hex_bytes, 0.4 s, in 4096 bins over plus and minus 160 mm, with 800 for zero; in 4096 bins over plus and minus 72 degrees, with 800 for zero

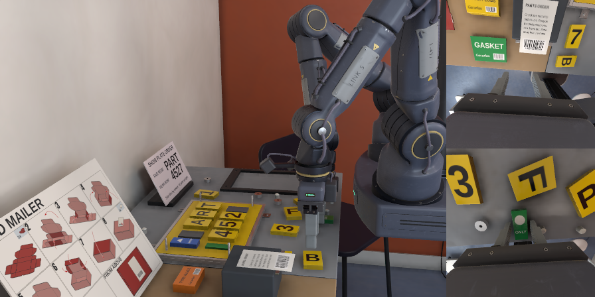R 254 597 1333, 0 100 0, 24 0 97, 40. L 160 457 928, 0 100 0, 24 0 97, 51. Base. Camera 1413, -1 28 96, 100 4 0

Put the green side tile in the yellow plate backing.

80A8018077FF7FF806FFF800800800800800800896800800800
